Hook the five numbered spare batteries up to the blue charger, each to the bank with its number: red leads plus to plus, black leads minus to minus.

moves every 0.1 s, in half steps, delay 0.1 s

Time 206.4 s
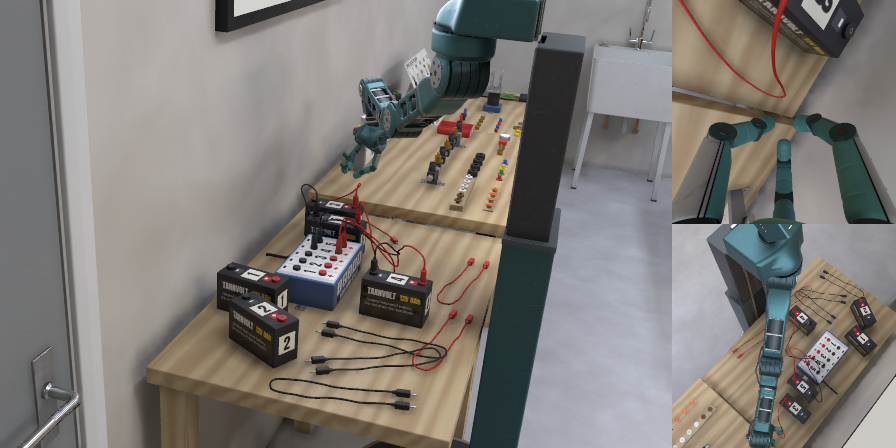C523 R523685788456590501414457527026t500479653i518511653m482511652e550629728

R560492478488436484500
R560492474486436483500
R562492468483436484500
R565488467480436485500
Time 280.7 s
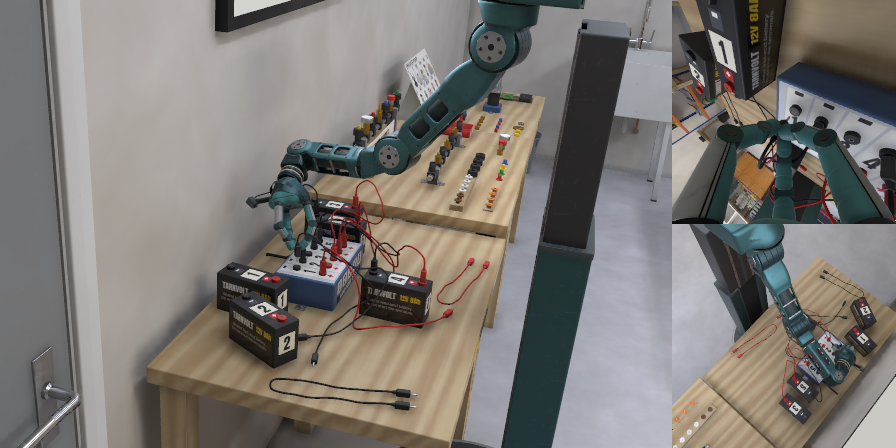C523 R487691665519580444565533569003t500486652i501501649m487507652e543635678

R497514497
R500514500
R500510500
R499506502
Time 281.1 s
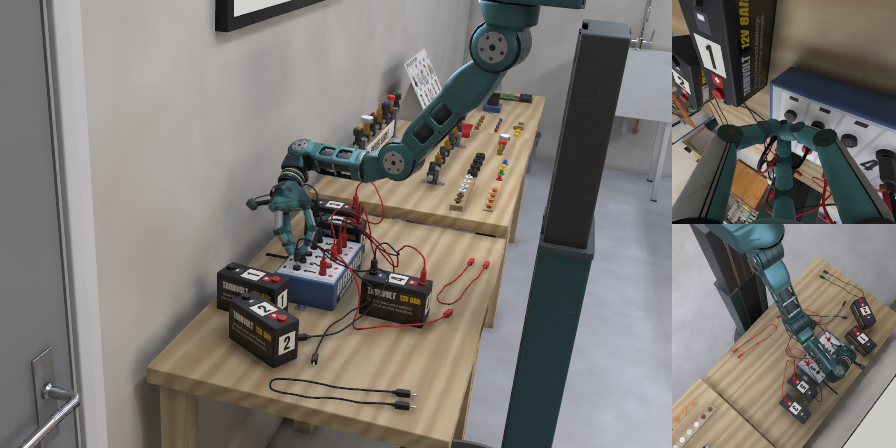C523 R487694665518585450564528571003t500486652i501501649m487507652e545637675

R500506500
R500506500t500509496m512493494
Rt500510495i493496495m514492492
R498506499t500511494i492495494m515491491
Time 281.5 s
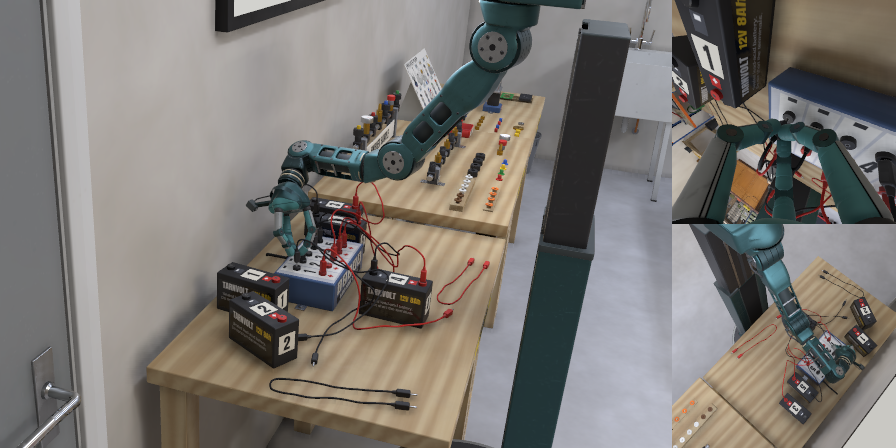C523 R487694665518585450564528571003t500486652i501500649m487507652e545637675

R498508499t500512494i491495494m516491491
R501508498
R502508496
hold
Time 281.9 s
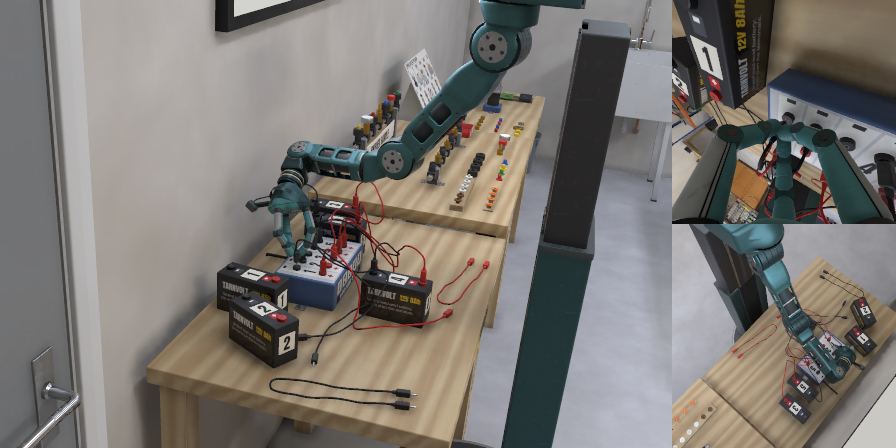C523 R487695665517585450564529571002t500487652i500500648m487507652e545637676

hold
hold
R502508496
R502510496
R502510495
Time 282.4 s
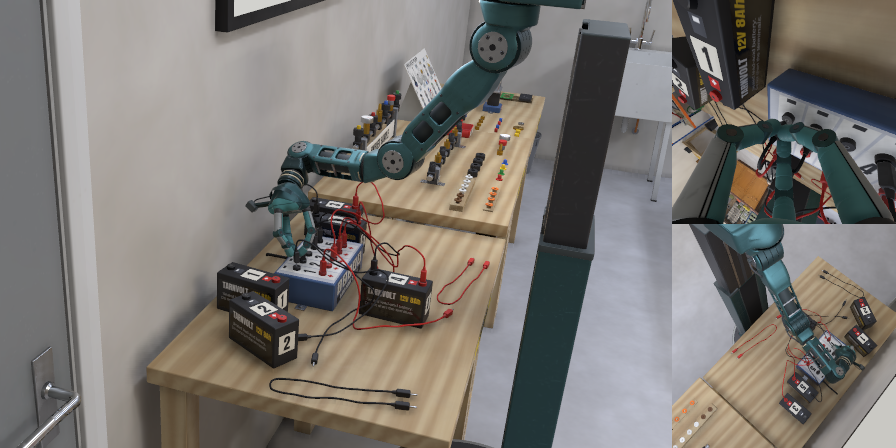C523 R487695665517585450564528571002t500487652i500500648m487507652e545637675

R502508496
R502508496
R502510496
hold
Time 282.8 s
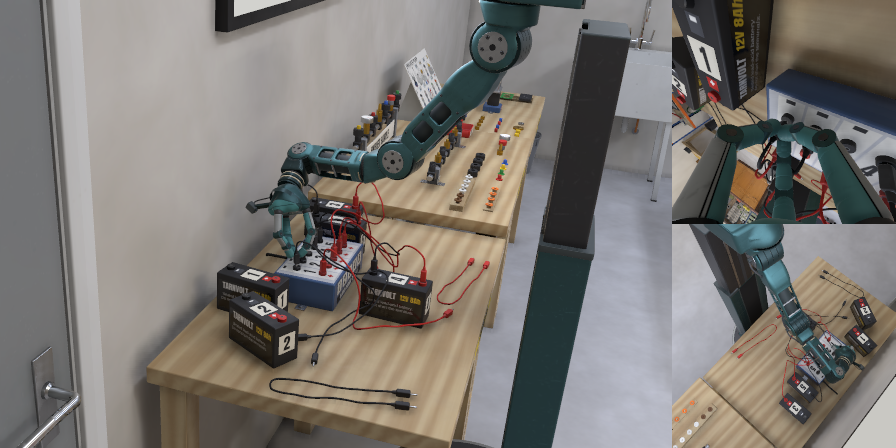C523 R487696665517585450564529571002t500487652i500500648m487507652e544637676

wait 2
R501502498t500511495i494496495m514492492
R502502496t500505498i502501500m508496496
Rt500497500i512507503m499500499
R501500498504500502500t500494501i517510505m496502501
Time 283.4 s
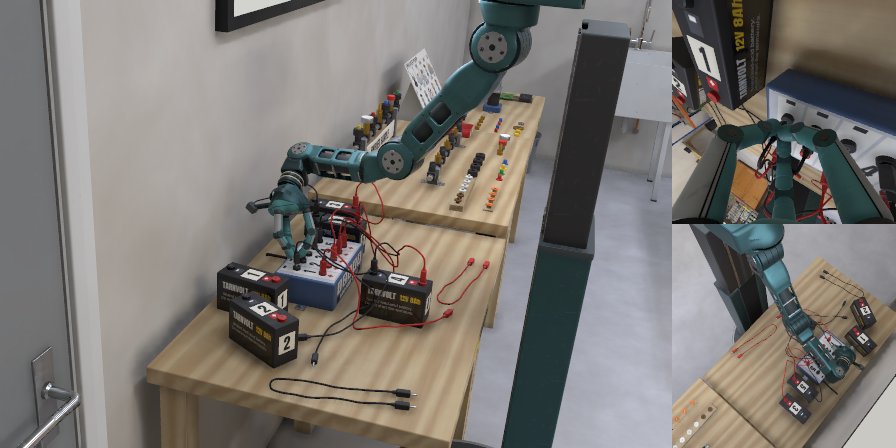C523 R487696665518585450564528571005t500486652i502501648m487508652e545637675

R503494497519500506500t500494501i516509505m495503501
R504488491536502512500t500495500i509505502
R506482485546502516500t500498500m496502501
R507480484547504516500m499500500
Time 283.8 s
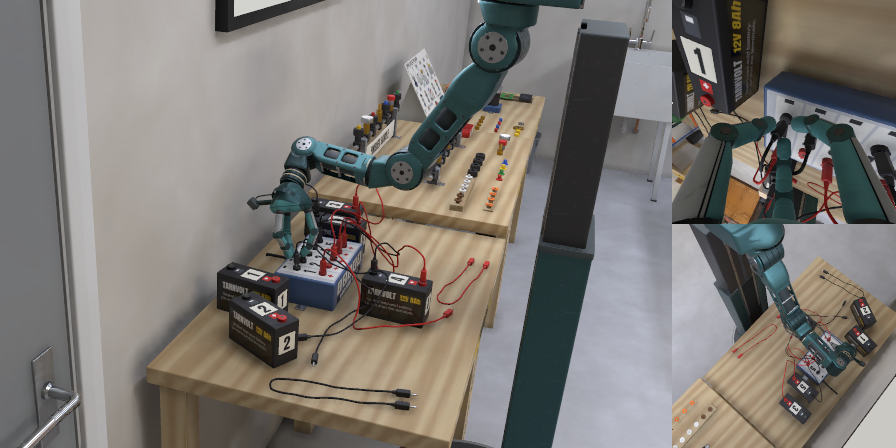C523 R487694664511595469563517575024t500479652i517510652m482510653e553643668

R507480484549504517500t500501500
R507482484547504516500
R505488489530502511500
hold
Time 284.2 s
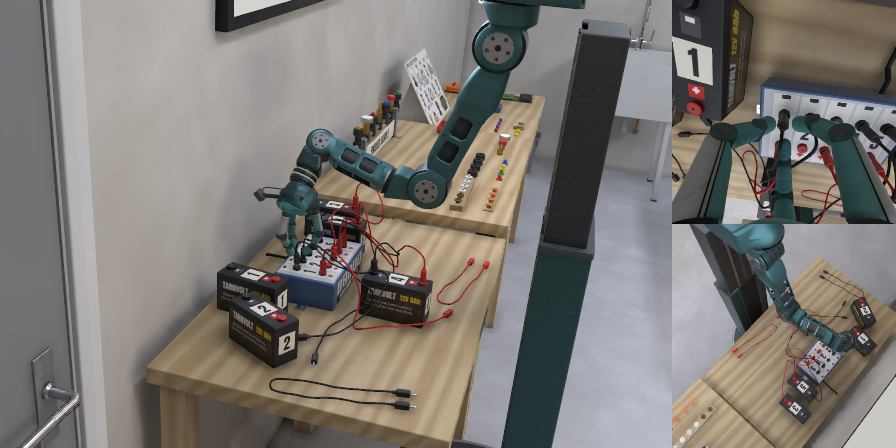C523 R489691662500600499564500577024t500480652i517510652m482510652e562648659

R500500500502500501500
R499500502
hold
Rt500502500i498499500m502499500
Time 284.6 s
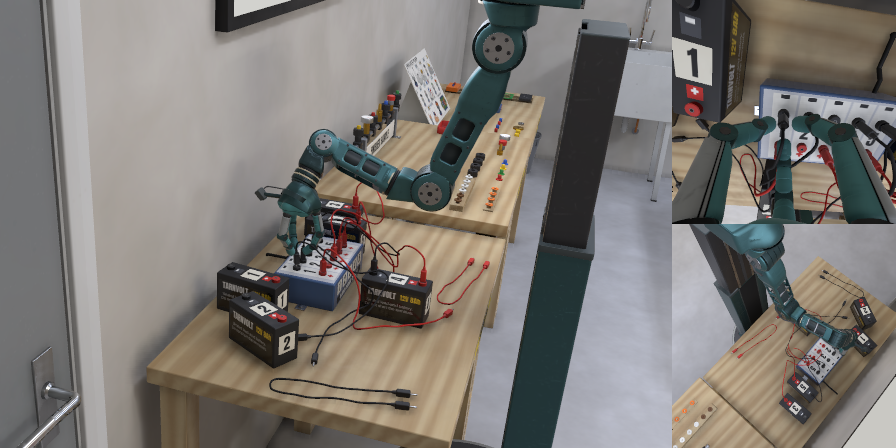C523 R489691662500600500564500576023t500480652i517510652m482510652e562648659

R498500499t500505500i496498500m504497500
hold
Rt500505500i496498500m504497500
Rt500505500i496498500m505497500
Rt500505500i496498500
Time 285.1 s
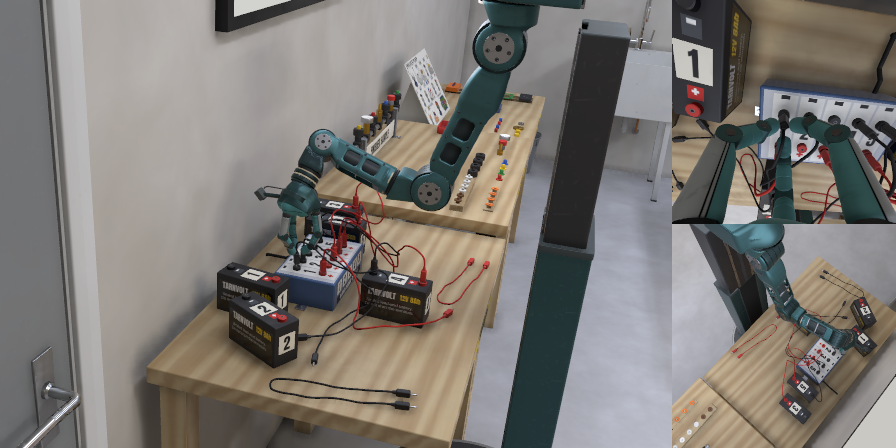C523 R488691662500600500564500577013t500486652i513508652m486508653e562648659

Rt500505500i496498500m505497500
Rt500505500i496498500m505497500
R500502500t500505500i496497500m505497500
R500508500t500505500i496497500m501499499
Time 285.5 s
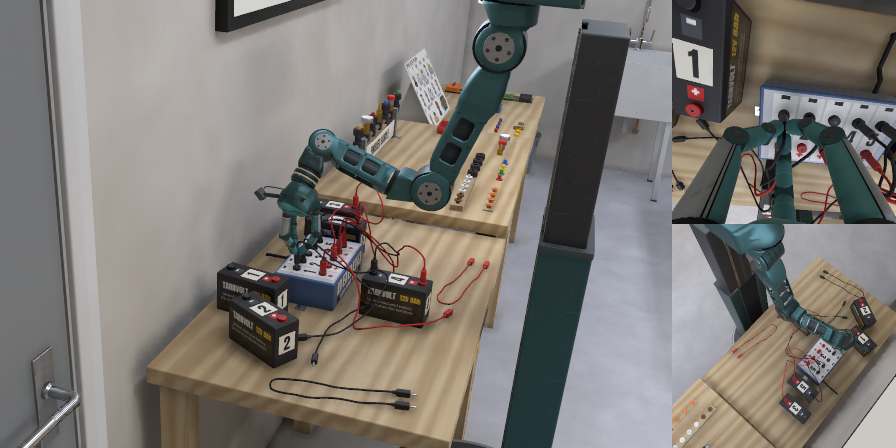C523 R488691662500600500564500577003t500492653i509505653m491505654e562648659

R500514500t500506500i495497500
R500518500t500502499i494497499
R500522500t500502499i496498498m504498499
R502526501t500505497i491495495m509495496
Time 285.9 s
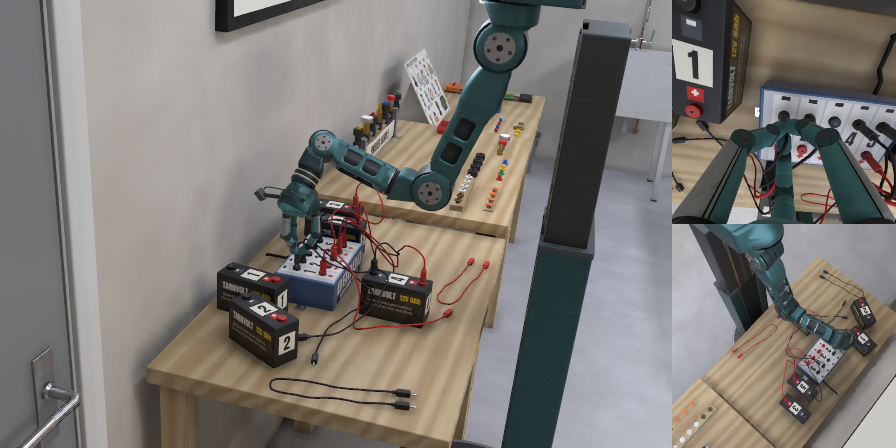C523 R488691662499600500564501576001t500495653i508505654m490506653e562648659

R503526499t500509496i488493493m513492494
R502528501t500510495i485492491m515491492
hold
R499524502
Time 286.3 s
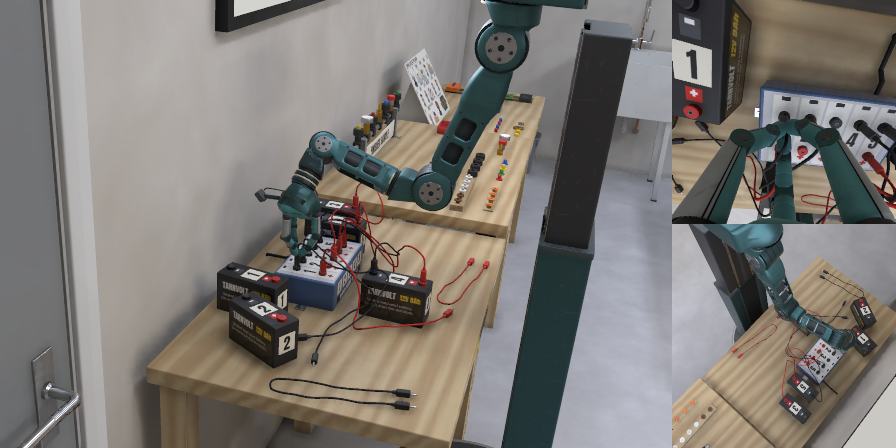C523 R488692661499600500564501577001t500495653i508505654m490506653e562648659

R499526502
hold
R499528502
hold
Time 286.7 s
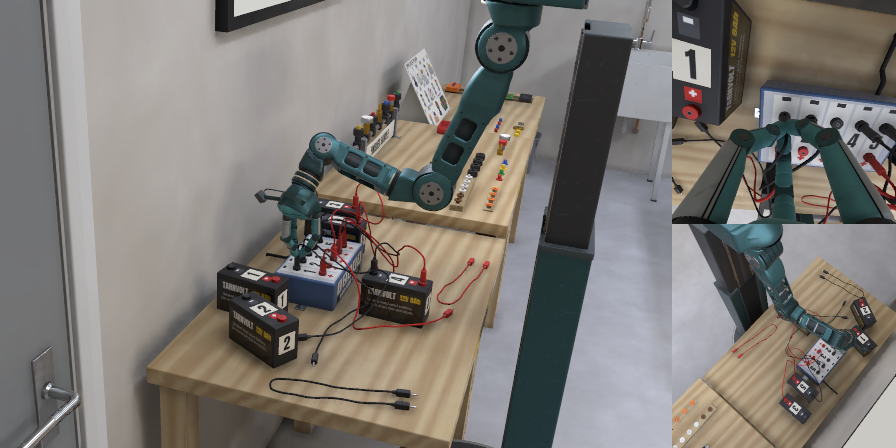C523 R488692661498600500564501577001t500495653i508505654m490506653e562648659

hold
R501530503
hold
hold
R500528504
hold
R500530504
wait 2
R496504500t500508495i487493492m513492493
R497502501500500500500t500499498i496497496m505497496
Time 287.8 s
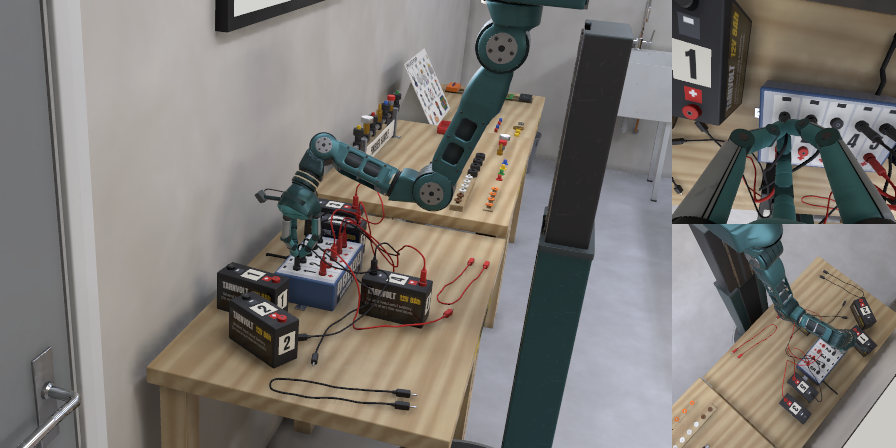C523 R488692661499600500564500577001t500495653i508505654m490506653e562648659

Rt500489499i506503498m496503498
R501500503499500502500t500484500i510506499m492505499
R502492501t500485501i511506500m491505500
R503484499t500492501i507504501m493504501
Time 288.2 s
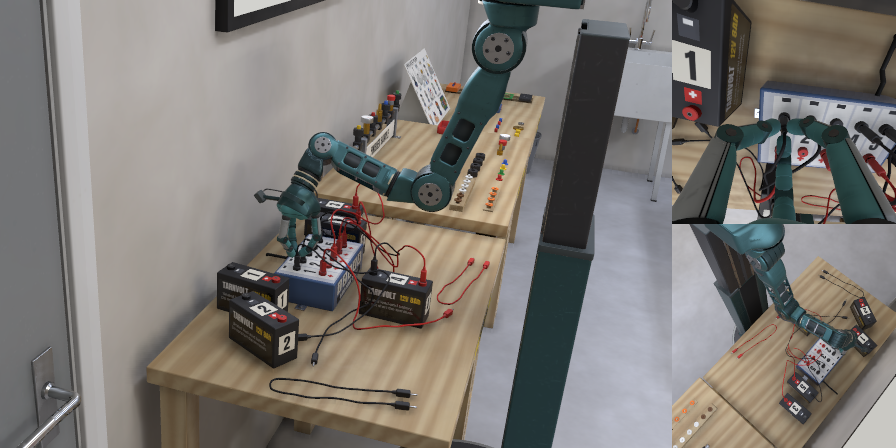C523 R488692662499600500564501576016t500483652i514508652m486508652e563648659

R500468500t500498500m497502500
R498450499
R500430500m501500500
R501420498503498499500
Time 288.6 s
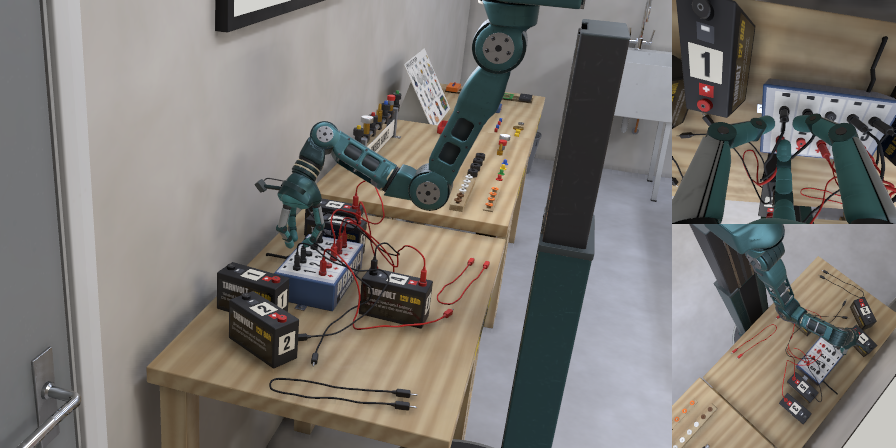C523 R488684661499600500564501576026t500479652i518510653m481511652e562648659

R498442495514484502500
R493472490529470504500
R491490485540458504500
R490488483543452506500
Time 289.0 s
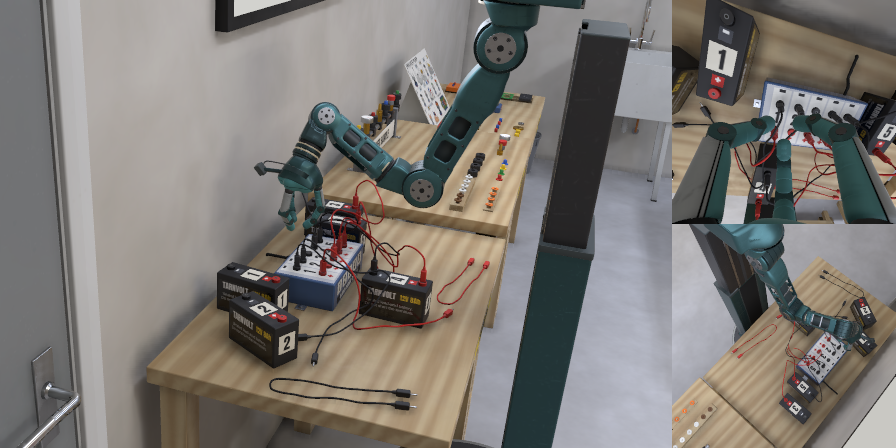C523 R487674660495598517549488586026t500479652i518510653m482511652e556646657

R492488483543450506500
R494488484543452506500
R494486484546452505500
R494486484546450505500
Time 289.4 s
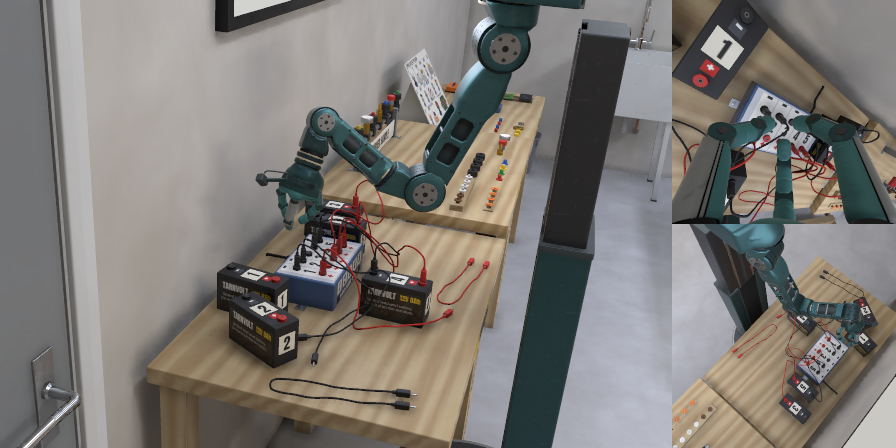C523 R485671658480588543519461590026t500479652i518510653m482511652e557646651

R493486486544450504500
R493488486542454503500
R494490489533464504500
R497494492523474501500
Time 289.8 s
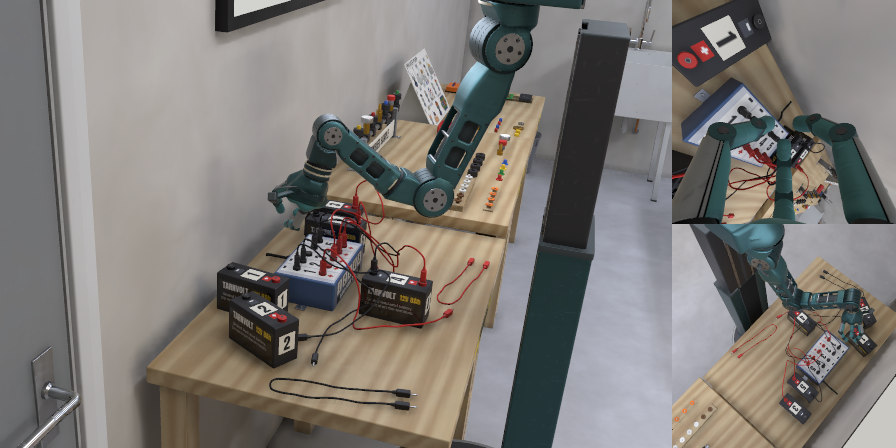C523 R483667655461572557493436577026t500479652i518510653m482511652e560647647

R499496497513486501500
hold
hold
hold
B505500500
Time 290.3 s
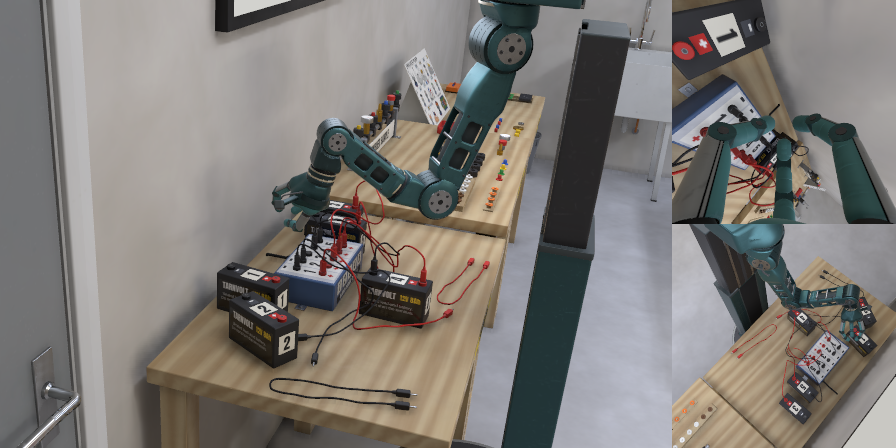C523 R483667655457569558489432572026t500479652i518510653m482511652e561648647

B517500500
B533500500
B543500500
B544500500
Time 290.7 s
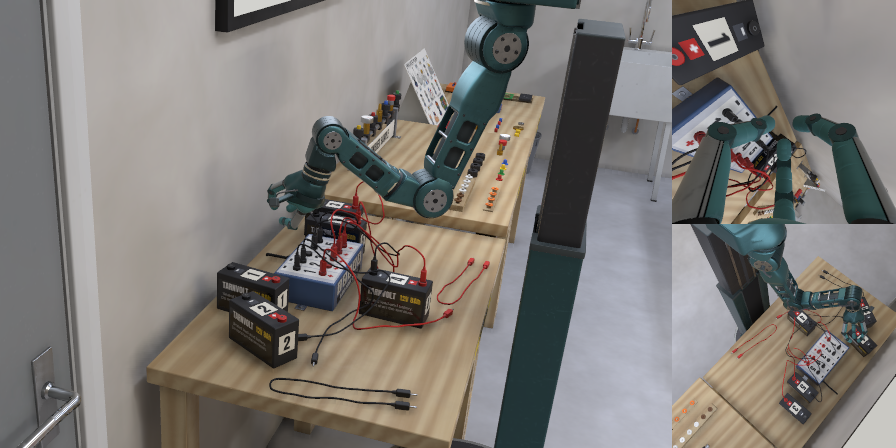C523 R478666656457569559489432572026t500479652i518510653m482511652e555648649

B534500501
B518500501
hold
hold
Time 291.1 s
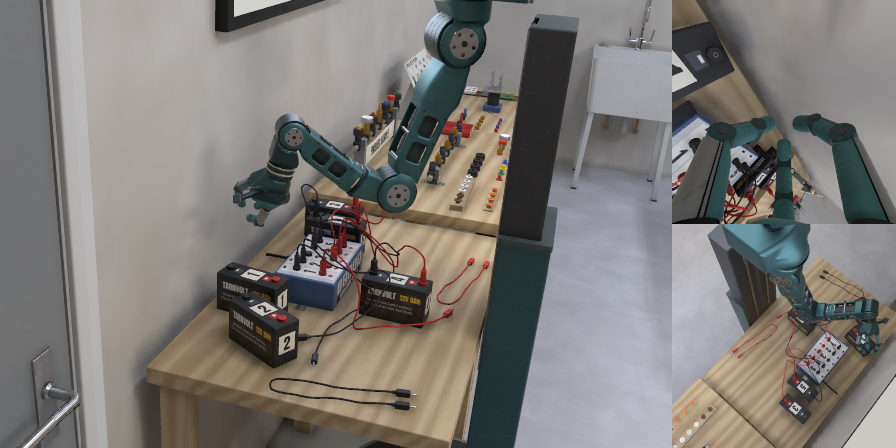C523 R461668662458570558488432573026t500479652i518510653m482511652e541648653

hold
hold
hold
hold
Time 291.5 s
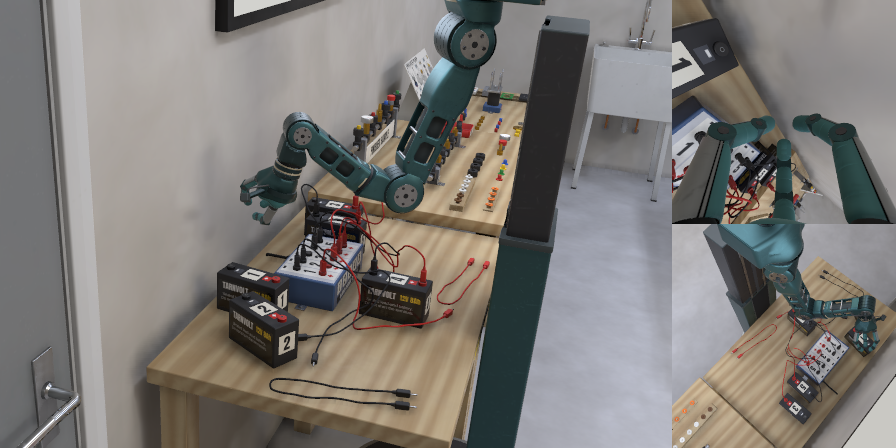C523 R464667661457569558489432572026t500479652i518510653m482511652e542648653

hold
hold
hold
hold
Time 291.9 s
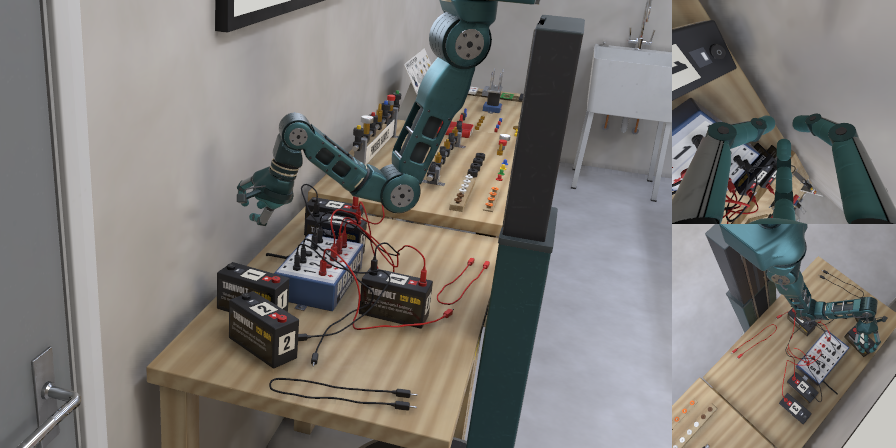C523 R464667661457569558489432572026t500479652i518510653m482511652e542648653

R498500495509488500500
R501498487519476502500
R508494477531462503500
R510492472538452503500
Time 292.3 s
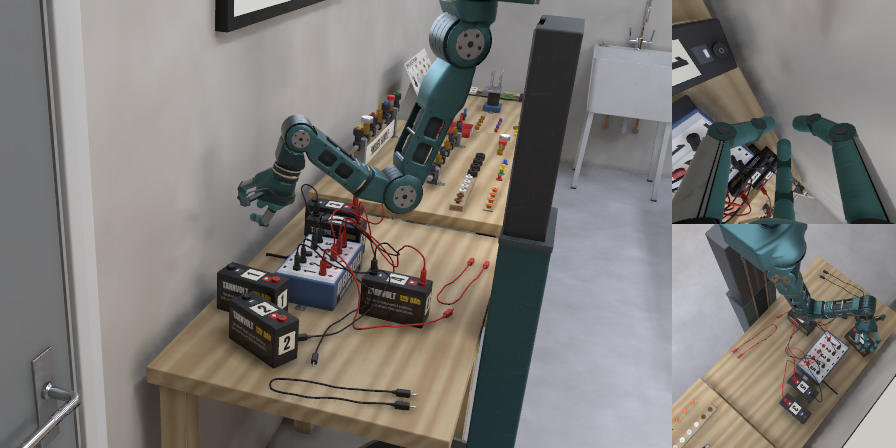C523 R463666659450564559482426565026t500479652i518510653m482511652e546649652

R511492470540448502500
R508490471542448503500
R506490472543448501500
R504488471543450501500
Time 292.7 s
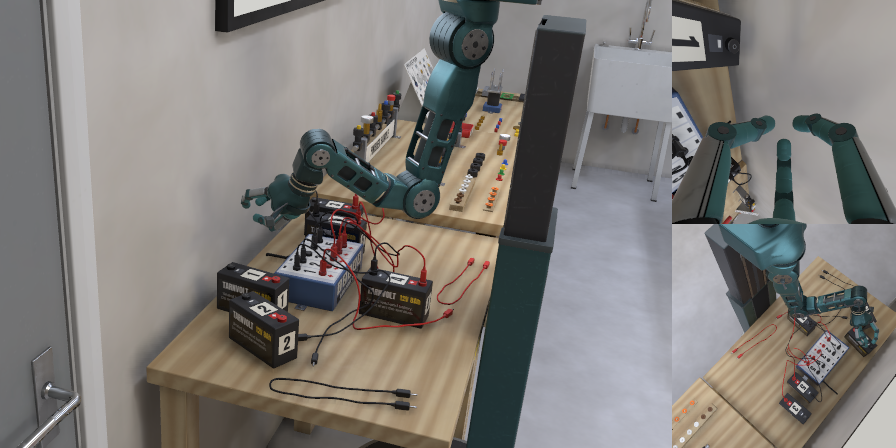C523 R465664653428545553466411530026t500479652i518510653m482511652e555651652

R505488469546452500500
R505486469548452501500
R503488469549452502500
R503488469549454502500
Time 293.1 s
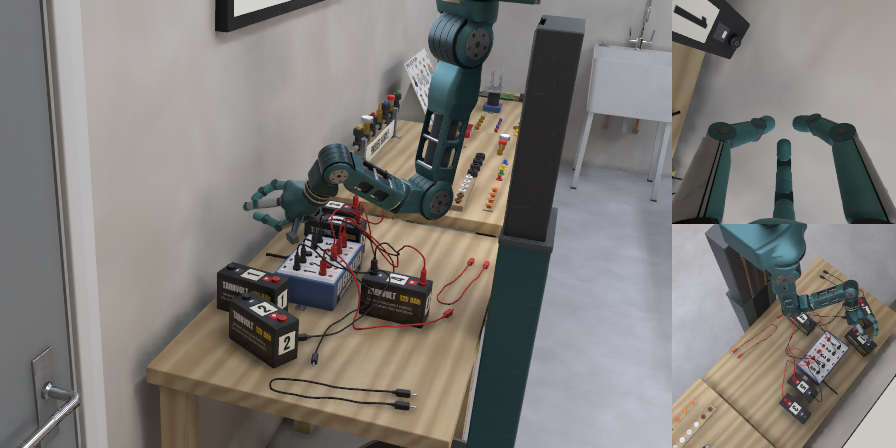C523 R465661647414532539462408492026t500479652i518510653m482511652e560651654

R502492466550456500500
R501494463550456500500
R502496461551456498500
R504498460552458496500
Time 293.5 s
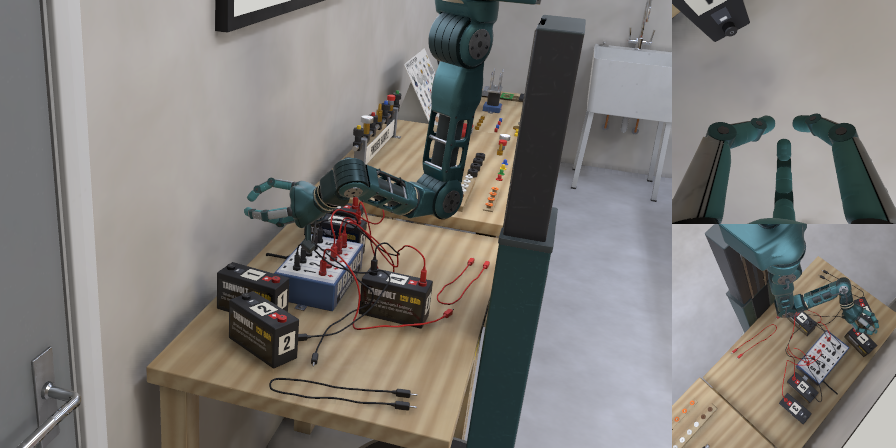C523 R465659638403520516474421445026t500479652i518510653m482511652e567652658

R508504462554460497500
R511508461554460497500
R512512462553460495500
R513514464553462495500
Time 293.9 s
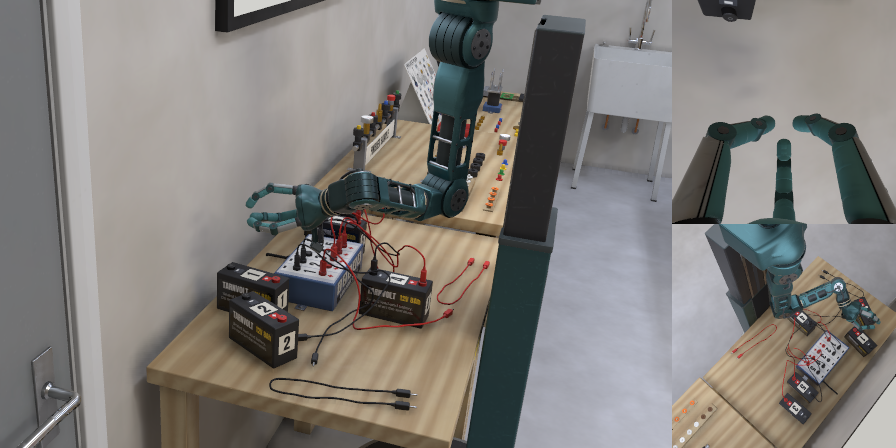C523 R467659629402521495493449414026t500479652i518510653m482511652e570652661

R517516466555462494500
R521520468555462494500
R523524468557464494500
R525528472557464494500
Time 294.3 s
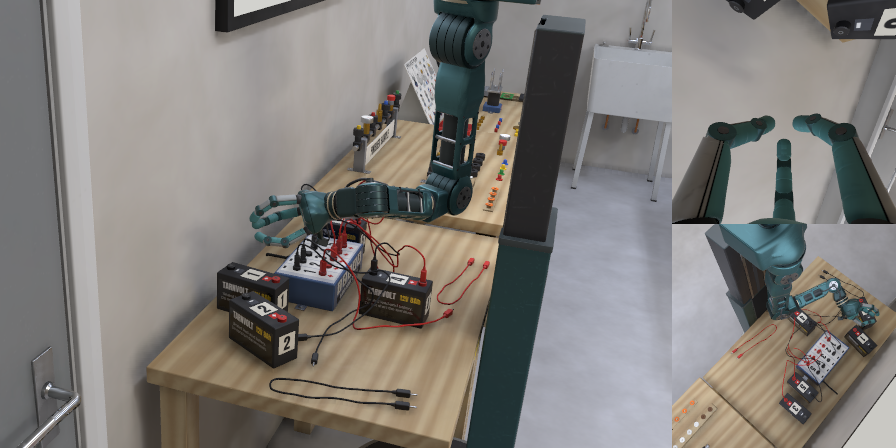C523 R471663622407531479517485403026t500479652i518510653m482511652e573651664

R528530475557466494500
R529534478557466494500
R533538479556466496500
R535544480556464496500
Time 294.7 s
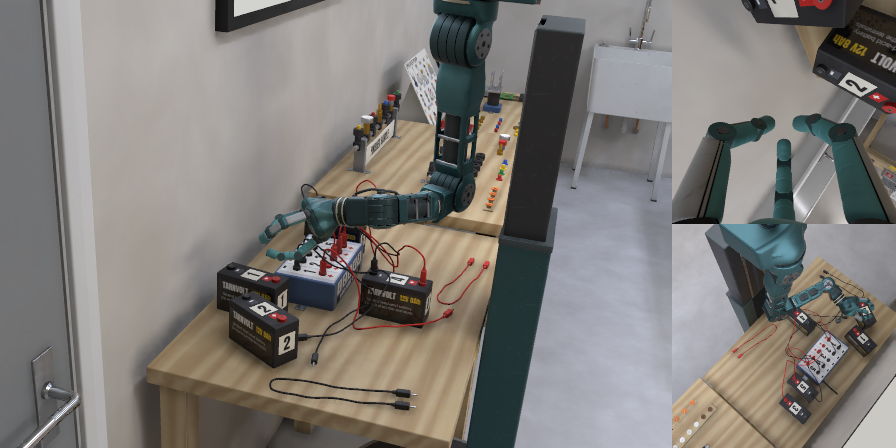C523 R477670616415545473541523412026t500479652i518510653m482511652e575651668

R538548482556464496500
R540552485555464498500
R541558485555464498500
R544566489555464498500
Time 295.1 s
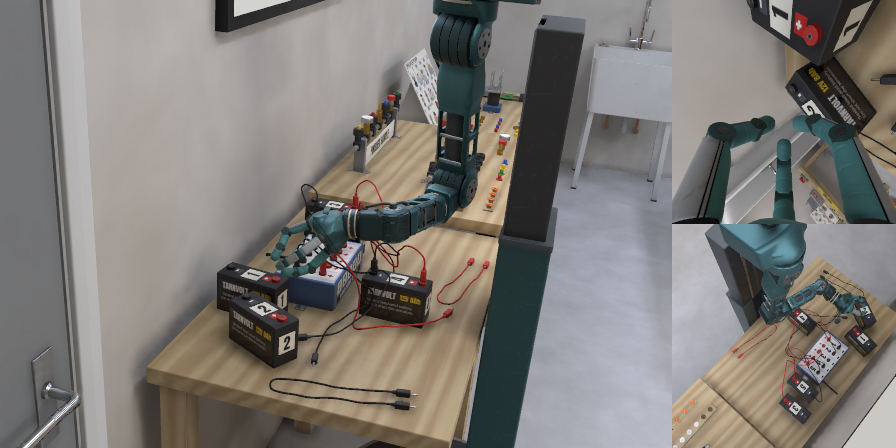C523 R485681613423558473561553441026t500479652i518510653m482511652e577650673

R544572493555462498500
R545578498554462497500
R545582502554462497500
R545582507551462498500
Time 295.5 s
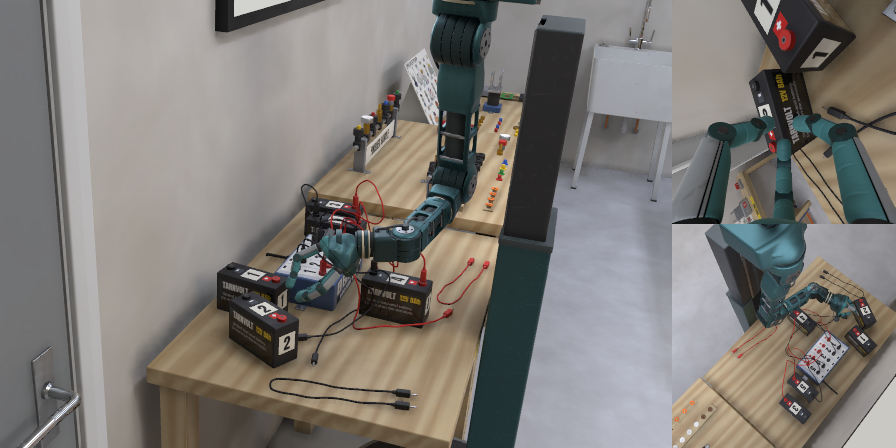C523 R494697612430569479572568483026t500479652i518510653m482511652e577649676

R535568511540470498500
R522546510527480499500
R509522504513490499500
R504508502
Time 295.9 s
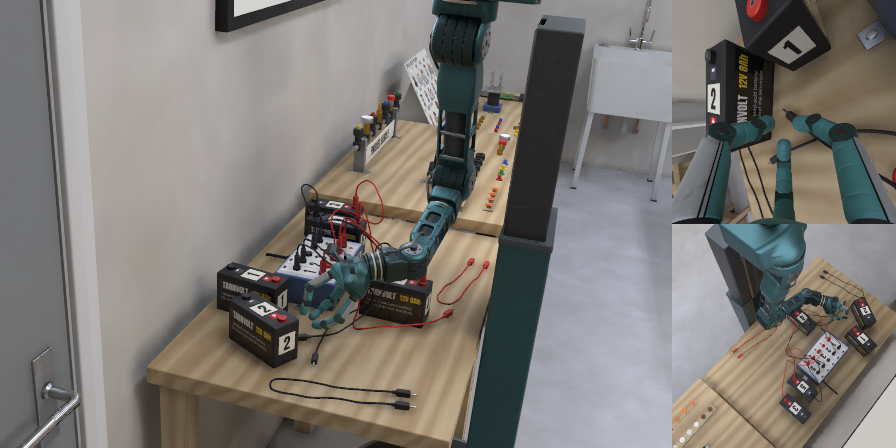C523 R500709614434574485572568513026t500479652i518510653m482511652e577649678

R500500500501500498500
hold
hold
R486512496
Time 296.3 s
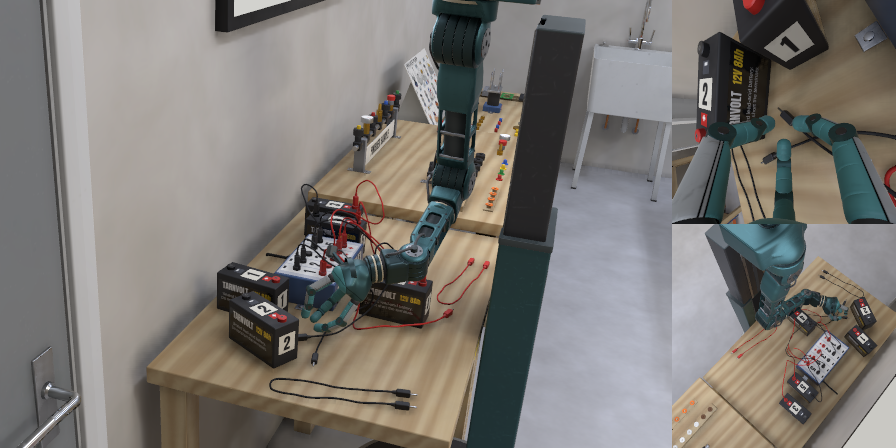C523 R501710614435574486573567516026t500479652i518510653m482511652e577649678

R475526493
R473536492
R479538493
R488532497
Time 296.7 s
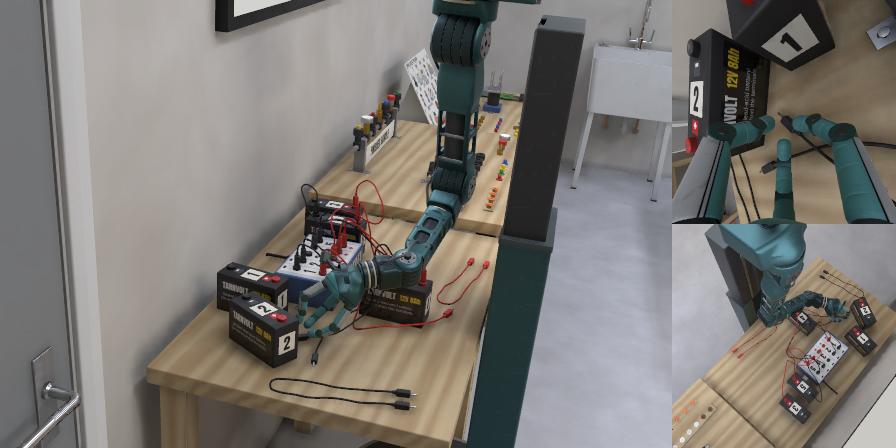C523 R497714613435574486573567516026t500479652i518510653m482511652e576650673

R496520498
hold
R501508503500500500500
Ri502501501m498501501
